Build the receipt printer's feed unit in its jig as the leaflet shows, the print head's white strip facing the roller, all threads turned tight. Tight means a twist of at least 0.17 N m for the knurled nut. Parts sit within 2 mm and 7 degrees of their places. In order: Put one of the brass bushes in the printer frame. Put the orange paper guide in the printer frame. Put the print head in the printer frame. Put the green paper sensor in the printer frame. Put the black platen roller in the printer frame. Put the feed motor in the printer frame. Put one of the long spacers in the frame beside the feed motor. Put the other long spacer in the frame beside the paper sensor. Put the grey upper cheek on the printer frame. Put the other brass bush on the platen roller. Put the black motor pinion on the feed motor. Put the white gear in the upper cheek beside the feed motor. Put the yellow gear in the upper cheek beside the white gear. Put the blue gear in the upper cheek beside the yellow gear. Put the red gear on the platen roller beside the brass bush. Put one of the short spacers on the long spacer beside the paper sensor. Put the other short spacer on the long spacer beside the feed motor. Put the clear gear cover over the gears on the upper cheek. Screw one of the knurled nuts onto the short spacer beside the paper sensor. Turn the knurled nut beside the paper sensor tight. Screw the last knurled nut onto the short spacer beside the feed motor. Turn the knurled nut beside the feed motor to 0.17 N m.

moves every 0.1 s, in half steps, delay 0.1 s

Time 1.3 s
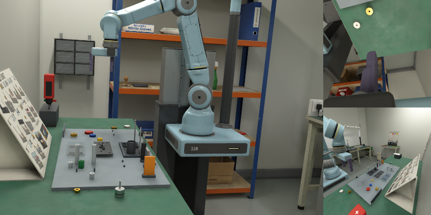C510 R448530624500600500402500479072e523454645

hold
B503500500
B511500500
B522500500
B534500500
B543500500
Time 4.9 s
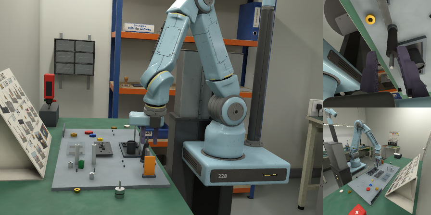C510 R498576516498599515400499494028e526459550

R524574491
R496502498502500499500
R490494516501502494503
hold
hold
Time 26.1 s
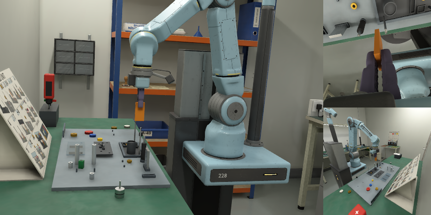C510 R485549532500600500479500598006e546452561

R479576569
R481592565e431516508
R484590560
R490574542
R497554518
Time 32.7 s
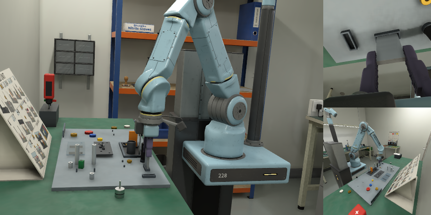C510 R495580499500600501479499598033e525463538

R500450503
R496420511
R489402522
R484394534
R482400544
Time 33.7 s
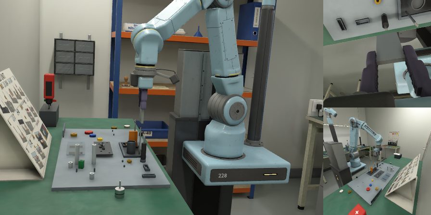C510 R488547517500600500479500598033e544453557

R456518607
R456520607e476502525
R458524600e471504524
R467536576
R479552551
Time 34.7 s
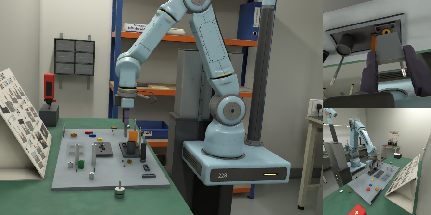C510 R473572553501600500479500598033e525458563

hold
hold
hold
R500504500
R500510500
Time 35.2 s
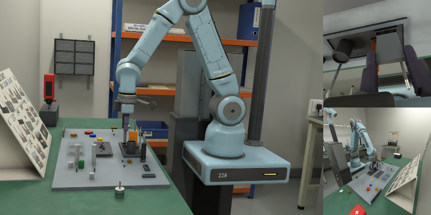C510 R474575553500600500479500598033e522459562

R500512500
R500510500
R501508502
R501508502
R500508500
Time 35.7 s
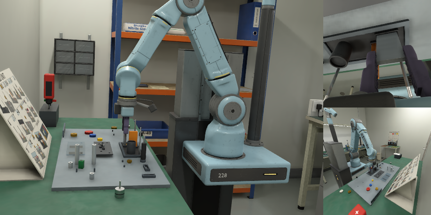C510 R474578553500600500478500598033e520460562

R500508500
hold
R500502500
hold
hold
R500500500
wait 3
R500500500500500500510
R500500500500500500505
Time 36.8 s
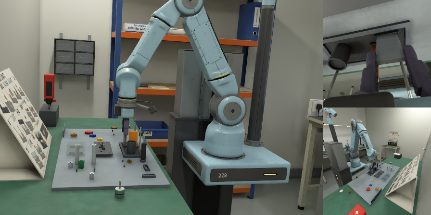C510 R474579553500600500479500598033e519461562

hold
hold
hold
R500498500
R499488498
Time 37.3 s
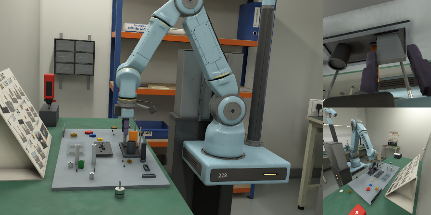C510 R474579553500600500479500598038e519461562

R499468498
R496456493500508500500
R491458479500522497500
R481468461500538497483
R471478443499556496500
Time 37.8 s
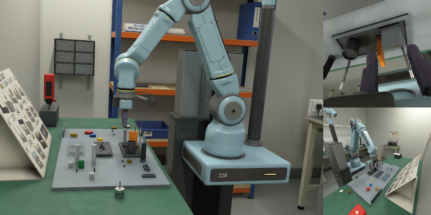C510 R472570550501600500490500599038e525458561

R467488434501566494500
R464496428499570493500
R464500428498570494500
R464502428496572495500
R463502427496572495500e473522460
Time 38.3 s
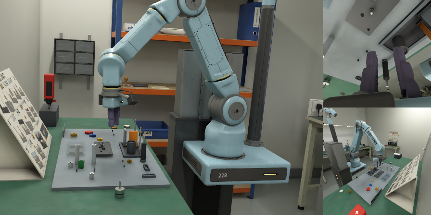C510 R463568532505600498550499586021e520462551

R464502428495572497500e475524461
R463502430495572497500e478524458
R463502430496570498500e483526454
R463504430496570498500
R463510430494570499500
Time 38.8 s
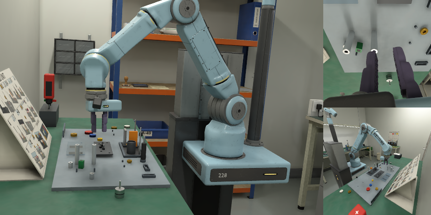C510 R453568512504600491593499537021e513468539

R464524434493566501500
R472550448496552501500
R481566464496536501500
R489562483498520501500
R495542497498508501500
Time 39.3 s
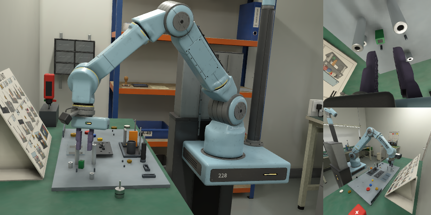C510 R445579498499599486599500489021e508478526

R499520498
hold
R501500502
hold
R500500500500494500500
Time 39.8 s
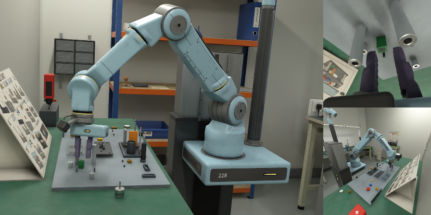C510 R445583498498599486599500487021e506481524

R502496499500482500500
R502494499500466500500
R502492496500446500500
R502494496500434500500e478502526
R503498495500428500500
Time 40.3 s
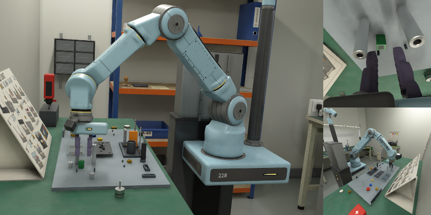C510 R445582497503599486598500519021e504481526

R503498497500428500500
R505500496502428499500
R502500496500426500500
R502502496500428500500
R502502496500430500500
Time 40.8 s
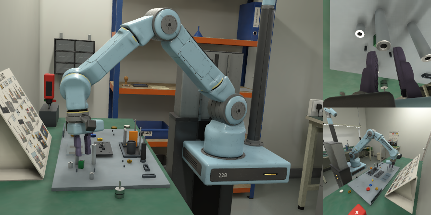C510 R446582496511599491564500577021e499483531

R503506497500430500500
R502506499500438500500
R502506499500456500500
R500506497500474500500e491508505
R500504497500488500500
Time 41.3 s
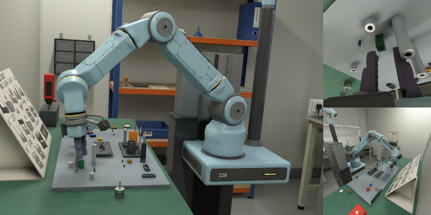C510 R446583496515599498516500599021e496485533

hold
hold
R500508500500500500500
R500516500
R500516500
R500510500
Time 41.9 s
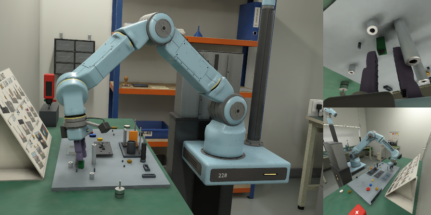C510 R446585496515599499512499599021e494487533

R501508502
R500508503
R500506503
hold
hold
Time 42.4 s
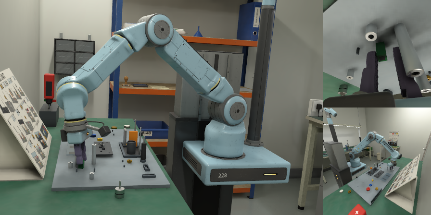C510 R446587496515599499512500599021e494488533

R500500500500500500485
hold
hold
hold
hold
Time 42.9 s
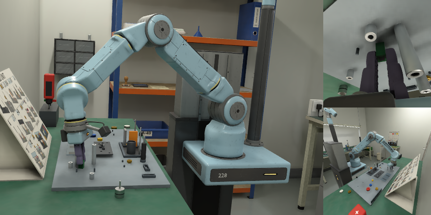C510 R446588496515599499512500599011e494488533

hold
hold
hold
R500474500
R501444502500496500500
R509414514500488500500
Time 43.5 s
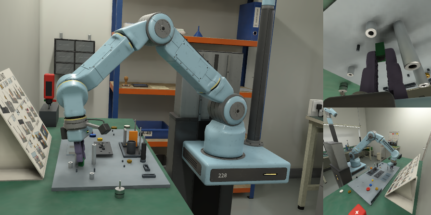C510 R446584496515599499512500599011e494487533

R517400527502478499500
R523402538502468499500
R527418545500460500500
R535450562500446500500
R546480578502434499500e537458555
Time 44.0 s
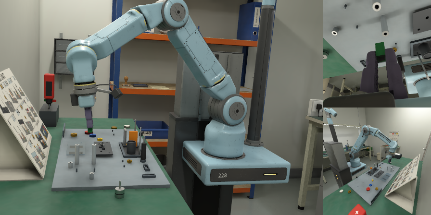C510 R452560505514599503484500599011e505473541

R551496587502424499500e540458558
R551498590500422500500e546460553
R555498592500420500500e555460551
R554498590502422499500e558464548
R553498589502422499500
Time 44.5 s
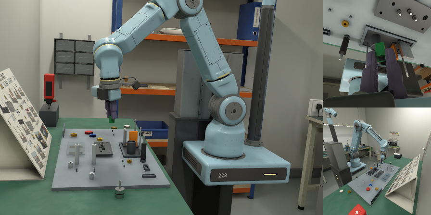C510 R466559529510599512423500564011e517462555

R551498590501420502500
R551500590501422502500
R550508586500424500500
R542526569502438499500
R531548550502454499500
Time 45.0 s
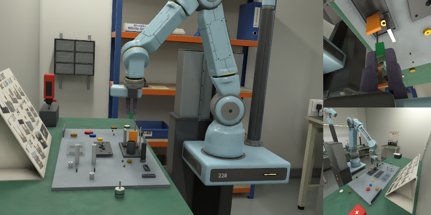C510 R480560553499599515400500497011e535454565

R517578530500472500500
R508596516500486500500
R502586506
R500560500
R502528499
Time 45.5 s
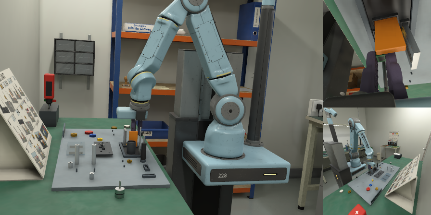C510 R484581558497599516402501478011e524458566

hold
R501500502
hold
hold
R500504500
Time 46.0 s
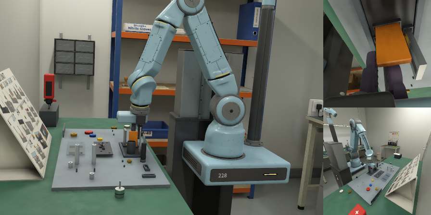C510 R484583558497599516402500478011e520460564

R499510498e488504505
R499512498
R498512501
R500510500
R500508500
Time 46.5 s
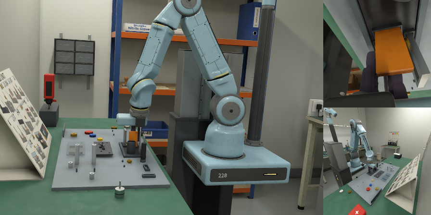C510 R484586558497599515402500478011e518461565

R500506500
R500504500
hold
hold
R500500500
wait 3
R500500500500500500510
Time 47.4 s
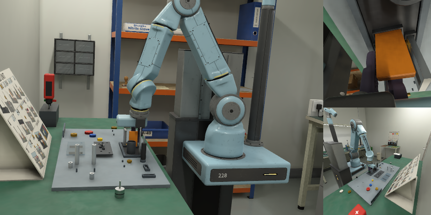C510 R484586558497599516402500479011e517462564

R500500500500500500505
hold
hold
hold
R500498500
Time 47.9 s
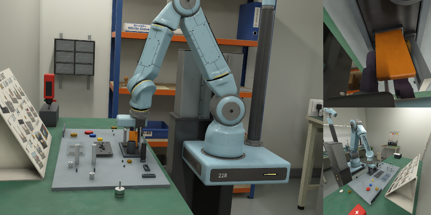C510 R484586558497599516402500479016e517462564

R501490502
R501470502
R502446499
R501420494498502501500
R503410485500510500500
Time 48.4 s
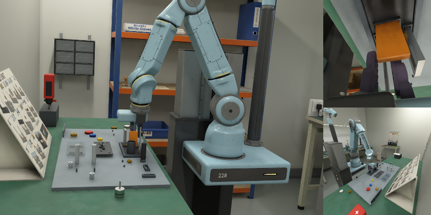C510 R484580558497599516402500479016e523459566

R510420458500526500500
R514438432499542498500
R518444412499554498500
R520456405499562498500
R520478398499564498500
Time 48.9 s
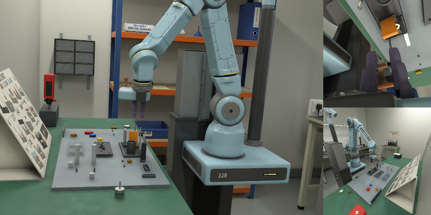C510 R487560545501599515400500508016e539453564

R520506398499564498500
R519538409500556500500e446520466
R517554429500544500500
R508552462499526498500
R503538485
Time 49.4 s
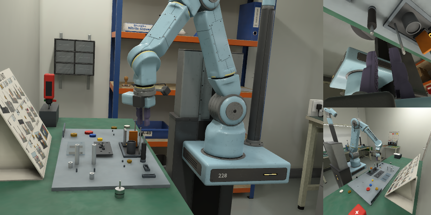C510 R492564521508599513418499557016e530457555

R500520497498502501500
hold
hold
hold
R500514500
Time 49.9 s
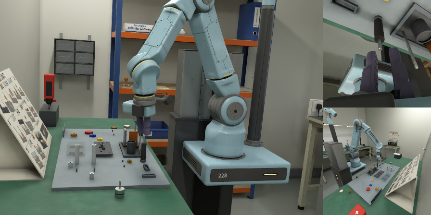C510 R492569519508599512421500561016e527458553

R500526500
R500524500
R500514500
R498512501
R497510503
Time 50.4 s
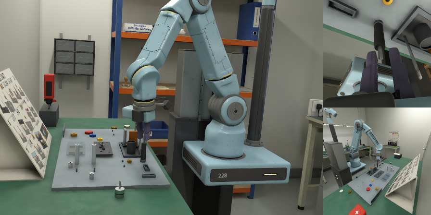C510 R492573519508599512421500561016e523460551

R498506501
hold
hold
R500498500500500500484
hold
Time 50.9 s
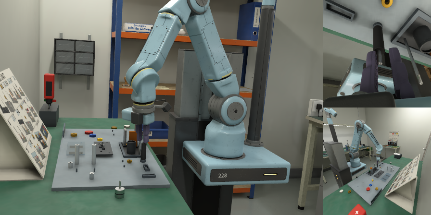C510 R492575519509599512421500561016e522461551

R500500500
hold
hold
hold
hold
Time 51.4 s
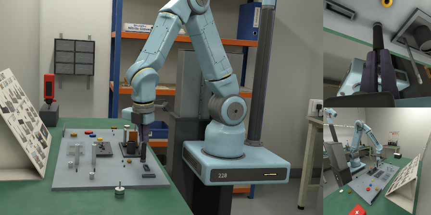C510 R492574519508599512421500561005e522461551

hold
R500478500
R500452500
R501420502
R498398504500502500500
R491390520500510500500
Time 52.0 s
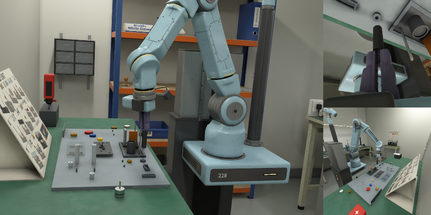C510 R492562519508599511421500561005e530457554

R485394536502520499500
R482394544500524497500
R480402548499526498500
R476432556500530500500
R472468567502534499500
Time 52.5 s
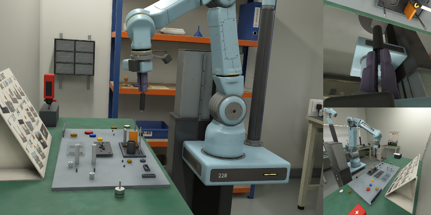C510 R487534529510599509434500575005e547452561

R465506580502542499500
R461536591500548500500
R461552591500546500500
R467558582500542500500e457508520
R479574553500528500500
